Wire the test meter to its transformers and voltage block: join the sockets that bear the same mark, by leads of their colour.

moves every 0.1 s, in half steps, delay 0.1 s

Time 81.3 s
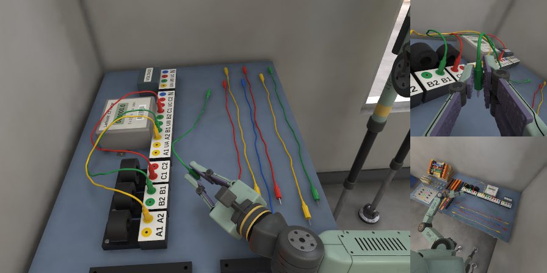C543 R488621351432508573564457564012e619629319

R459500496505446496500
R458498500492448496500
R459496504480452498500
R461496508469458501500e457312478
R459498511459462502500e429306499
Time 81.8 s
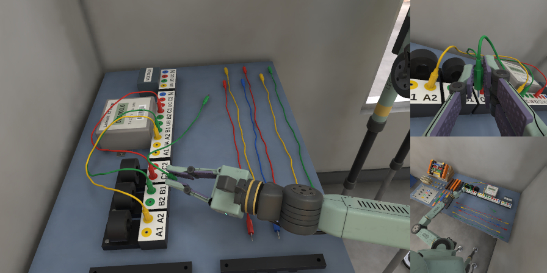C543 R478621350406508534527456586012e624613315

R459504511455464504500e408332520
R461506510454468506500
R464516507460476506500
R466530506470484505500
R476540503482490503500
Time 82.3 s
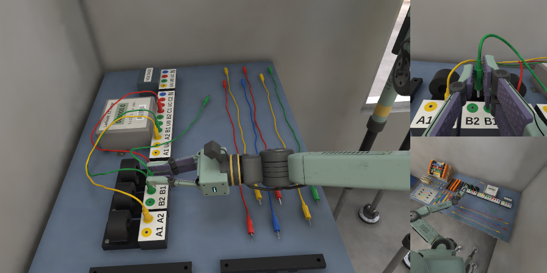C543 R468622353400509501500492600012e603578319

R488540502
R496526501
hold
hold
hold
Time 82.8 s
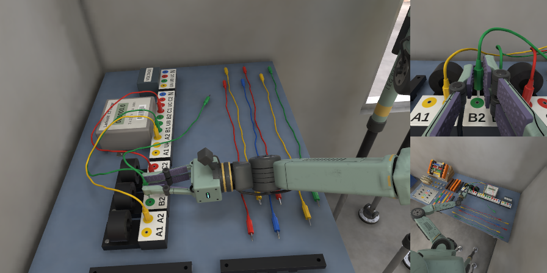C543 R464630353400507496496500600012e596582320

hold
R499508498501500502500
R499516496501500504500
R499520496501500504500
R499522498
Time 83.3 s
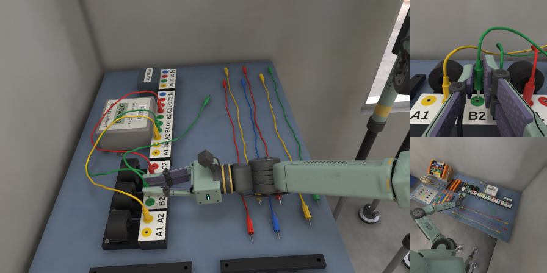C543 R464632353400506496496499600012e596585319

R500522500
R500526500
R500530500e494520500
R500536500e494520500
R500540500e494522500
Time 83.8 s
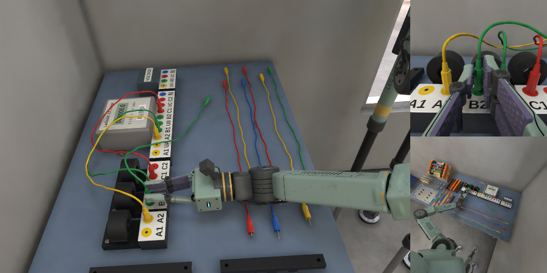C543 R464637353400503496496499600012e595592319

R498538501
R500526500
R500514500
R500504500
R500496500
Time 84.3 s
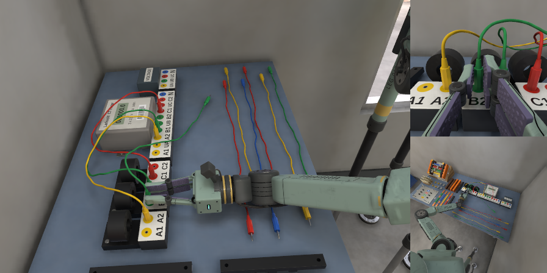C543 R464638353400502496496500600012e595593319

hold
hold
R502496499500500500510
R502496499500500500506
hold
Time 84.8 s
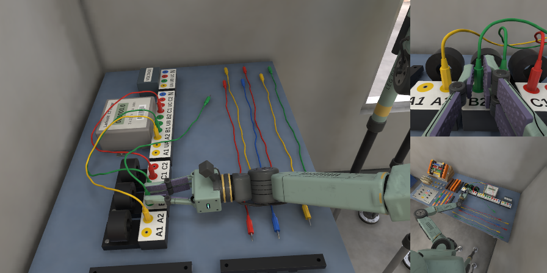C543 R464638353400505496496499600013e595591319

hold
R503500501
R513498502
R525492500
R536474501
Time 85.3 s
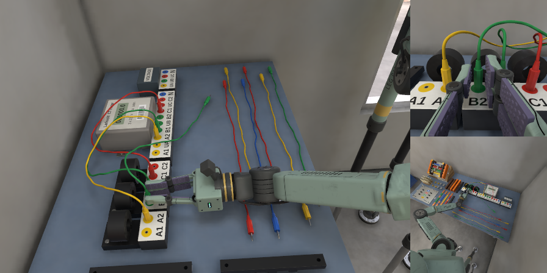C543 R466637353400505496496499600018e598590318

R540452502502498499500
R535432506513488496500e522422510
R529422514529476491500e507420517
R526434542538468488500e488448516
R525458568540466487500e464492511
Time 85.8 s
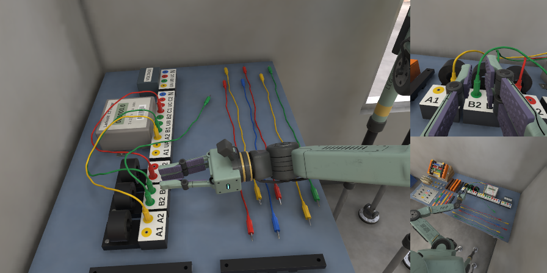C543 R476621355402510485484485598018e603574320

R521482586541468485500e434508516
R518494599543468482500
R519500607542470481500
R521502615542472479500
R521502619540476475500
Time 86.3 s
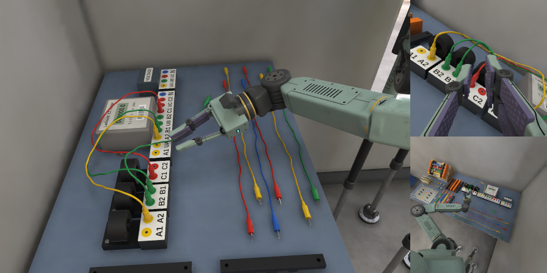C543 R481617377411532467456458579018e586574326

R519500628539480471500e396504568
R517500627535484464500e402498577
R517500629531486459500e410488587
R517502629528490456500e417490591
R517502627527492454500e426500590
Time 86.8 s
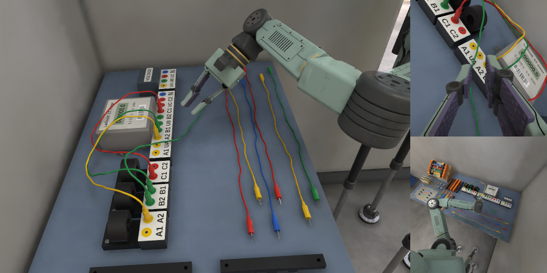C543 R486618410432567469430453554018e560574345

R518502624527492454500
R519504626527494452500
R517514620527496454500e448516590
R514524613528496456500e464506578
R511546582526496463500e472526553
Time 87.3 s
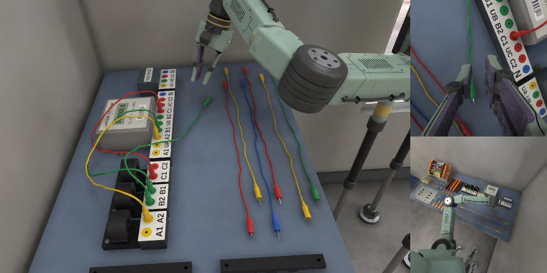C543 R491619444470594486411477539018e542577370

R505568551521496468500e480554523
R500578521519496475500e486562502
R499570504515498481500e495554489
R499558498510500486500
R499544498506500492500
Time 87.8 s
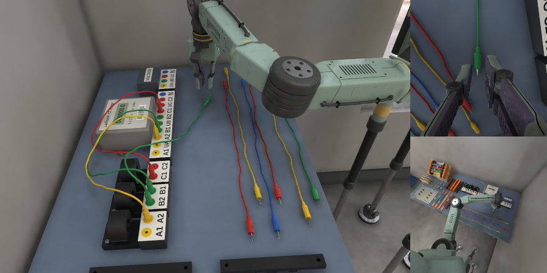C543 R493635457498600504406497534018e537588377

R497526499
hold
hold
hold
hold
R500520500502500499500
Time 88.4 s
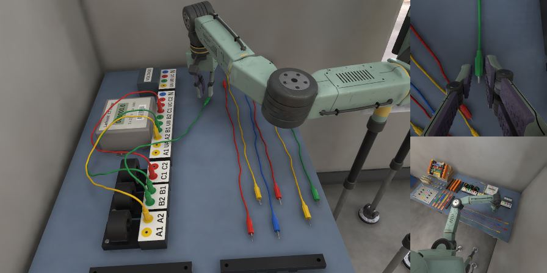C543 R493641457502600506406500534018e537593376

R499540498
R499542498
R500528500
R501516502
R500508500500500500482
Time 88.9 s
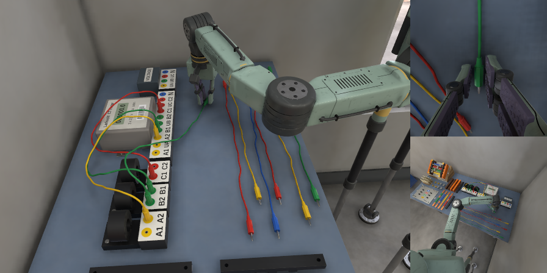C543 R493649457502600507406500534018e537598375

hold
hold
hold
hold
hold
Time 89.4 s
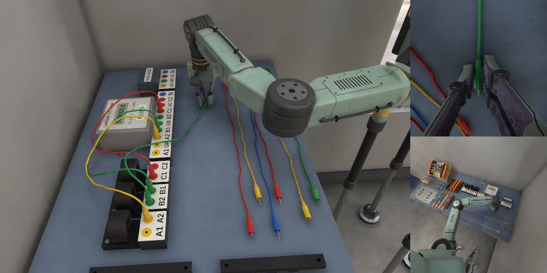C543 R493650457502600507406500534012e537598375

hold
hold
hold
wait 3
R500498500
R500480500e499482503
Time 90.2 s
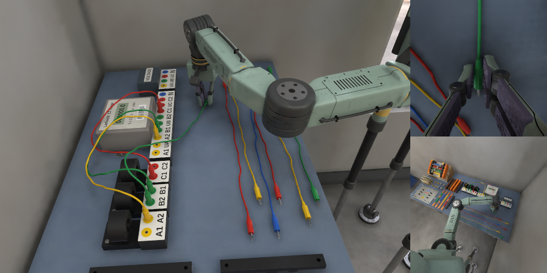C543 R493650457502600507406500534012e537598375

R498456501496502501500e500468506
R496432501490512507500e497450518
R492416502484524516500e498434528
R481400500477532522500
R469394495472536525500
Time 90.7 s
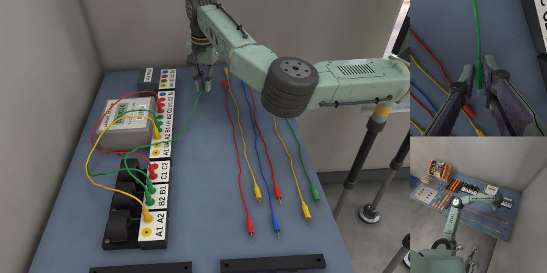C543 R491634457495600499411496545012e537588378

R451400490471540528500
R439414486471540528500e511434528
R431426480471540528500e513442521
R428432478473540527500e512456513
R424434478473542527500e513464507
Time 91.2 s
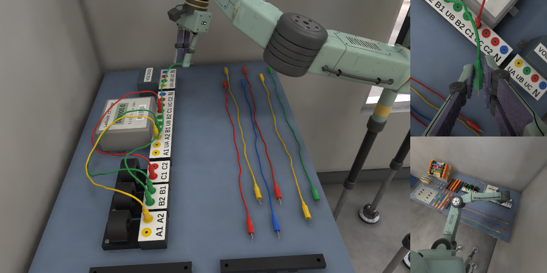C543 R476609453466592480435493576012e539570387

R424434478471542528500e513466502
R419428475469540527500e505484503
R418432471466538525500e500498500
R424454457466532525500e498514480
R444486442470526524500e502520453
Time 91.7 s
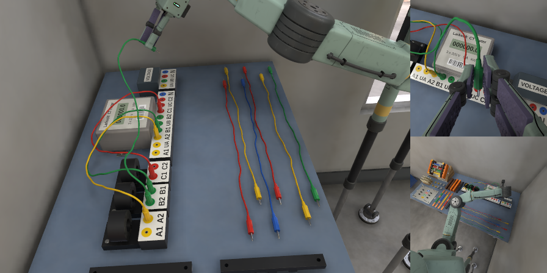C543 R455591447438574473467507594012e541564389

R490538440477520526500
R536582449482516531500
R554602458493516538500
R548596466503518543500
R532586475510520545500
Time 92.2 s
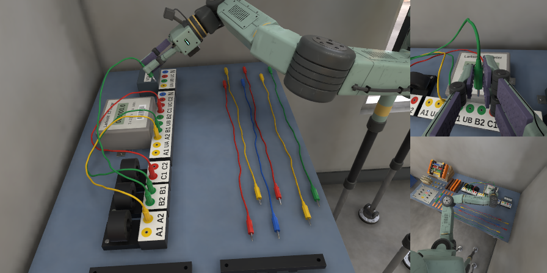C543 R458606433415547476480514597012e545571367

R516578484511522549500
R506570492511522549500
R503562497510518545500
R502552499506512527500
R500542500
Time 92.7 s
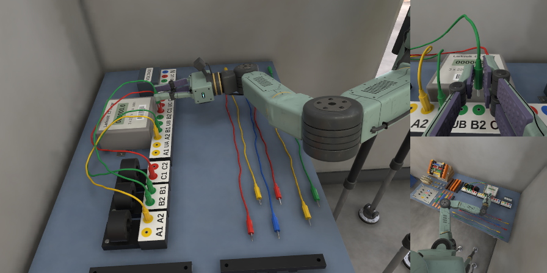C543 R462626430401510496495500600012e550591351

R498522501
hold
hold
hold
hold
R499508498499500504500
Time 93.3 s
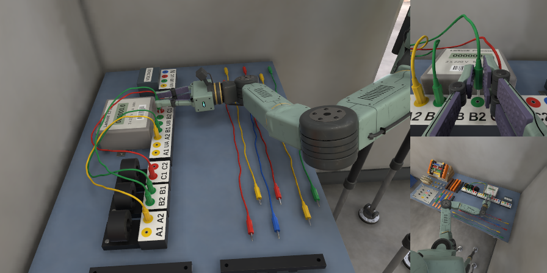C543 R462630430400508497497500600012e550596350

R497516497
R497522499e495510506
R498522501e494508508
R500522500
R500526500
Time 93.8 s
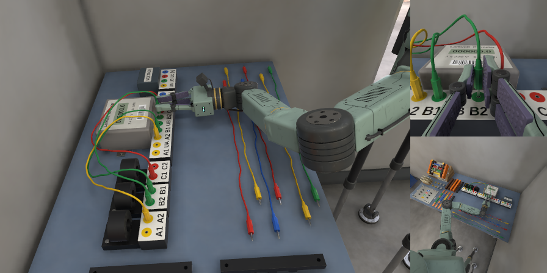C543 R461634429400506497497500600012e549599351

R500532500
R500538500
R499540498499500498500
R497544499
R497526499
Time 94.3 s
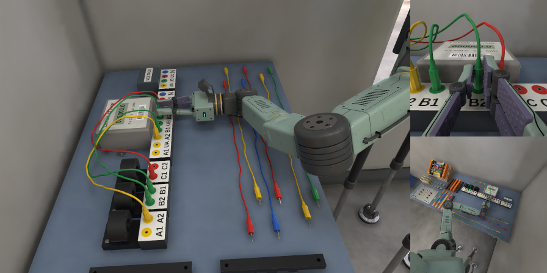C543 R461638430400501497497499600012e549604352

R499512498
R499502498
R500496500
R500494500
hold
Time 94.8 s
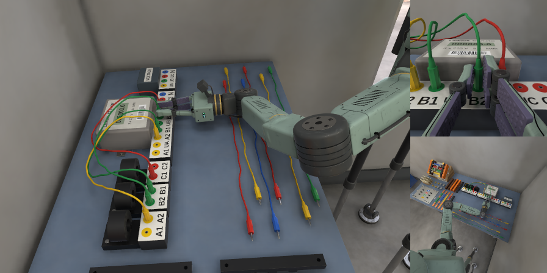C543 R461638430400505497497500600012e549602352

hold
R500500500
hold
hold
hold
R500500500500500500510
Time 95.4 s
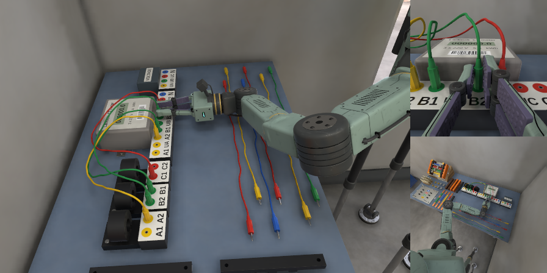C543 R461638429400506497497500600012e549602352

R500500500500500500506
hold
hold
R506498500
R519494500
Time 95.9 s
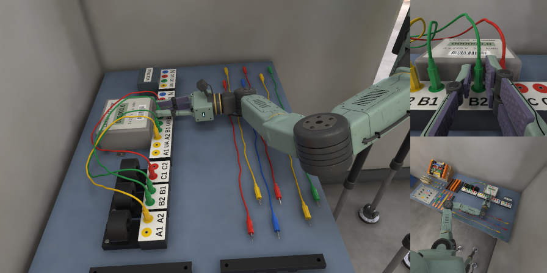C543 R461638429400505497497500600018e549602352

R532484501
R540462500
R539446498506500494500
R526442496523502480500
R516446497536502468500
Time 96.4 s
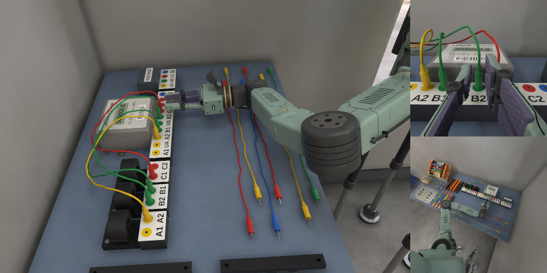C543 R469631430400507497497498600018e552598348

R514452504541504462500
R517460516540504460500
R521472527539502456500e510478493
R524484536536500455500e495482506
R526494544534496454500
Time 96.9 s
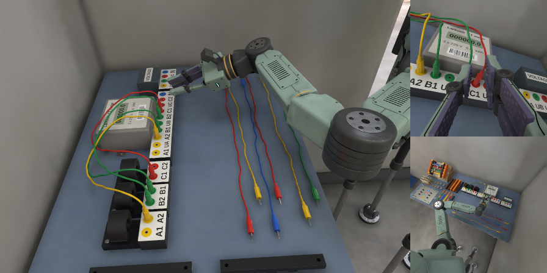C543 R474619432409541508492465593018e558591342

R530500549531490451500
R531506553524486450500
R535504558520480452500
R541504563517472453500
R543504564512466457500e451476584
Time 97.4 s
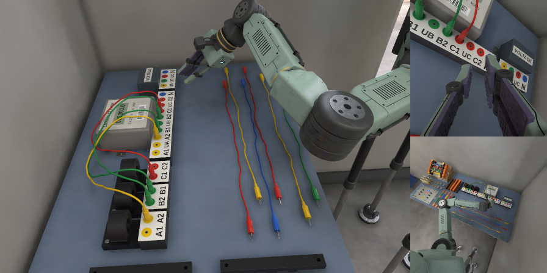C543 R482618446433573514463451579018e549589352

R546504565508462460500e453474592
R548502565507458462500e460482592
R550502566506456465500e466486592
R551504570507454468500e475478587
R554508573509452468500e483470581
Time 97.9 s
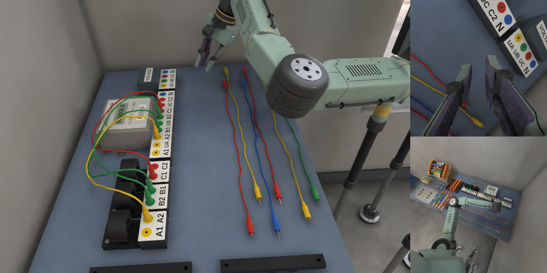C543 R495619463462592503423466554018e538584376

R553520567511454469500e487488565
R548546558513454469500e486524548
R533568540514458471500e486548529
R519574519513462475500e489556505
R510570505510468478500e495552491
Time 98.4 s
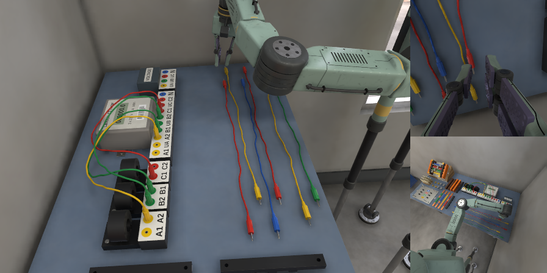C543 R508628480489599502401489513018e534585392

R504556499506478486500
R502540499504488492500
R500520500
R500504500
hold
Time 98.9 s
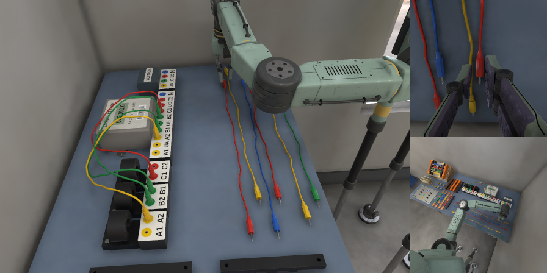C543 R509641480501600506400501494018e533595391

hold
hold
hold
R500498500
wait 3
R497522499503500501500
